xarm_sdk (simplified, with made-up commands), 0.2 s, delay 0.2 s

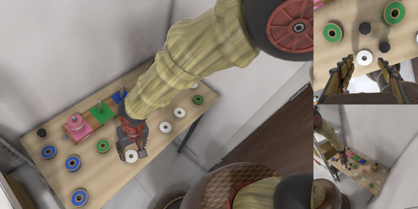R 377 253 61, 0 0 -100, 8 -100 0, 65. Base. Camera 113 351 793, 48 -30 -82, -37 -92 12
arm.set_servo_cartesian([377.4, 253.2, 61.1, 179.8, 0.1, 4.6])
arm.set_gripper_position(420)
base.move(0.0, 0.0, 0.0)

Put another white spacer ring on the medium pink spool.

arm.set_servo_cartesian([375.7, 253.8, 56.8, 179.7, 0.2, 4.6])
base.move(0.1, 0.0, 0.0)
